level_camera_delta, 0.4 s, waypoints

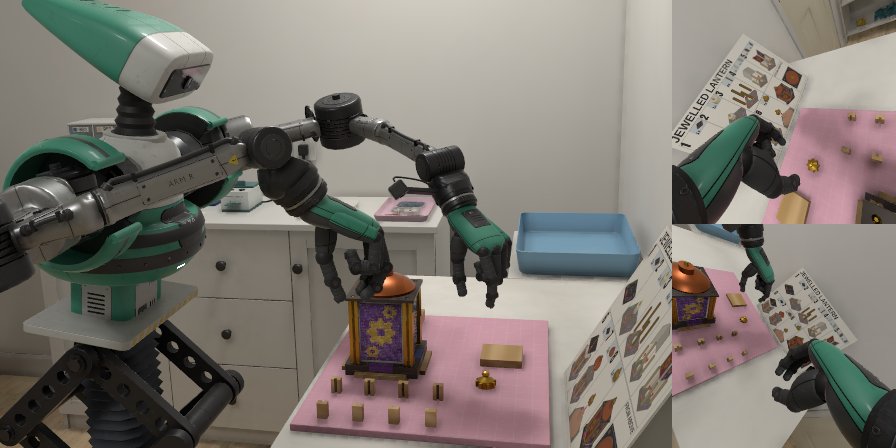R 6 324 973, 1 100 1, 96 -1 29, 16, tips 15 31 125, 24 62 125, 6 63 126, -10 40 66, -22 39 60. L 204 418 1205, 0 100 1, -53 -1 85, 32, tips 15 -14 124, 15 -79 125, 6 -44 74, -10 -40 66, -21 -39 60. Base. Camera 585, -1 24 97, 100 4 0

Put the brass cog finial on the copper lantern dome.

R500500500500500500501t500500500m500500500r500500500l500500500 L515608490499515500499t500500500i500500500m501501499r500500500l501500500 B500500500
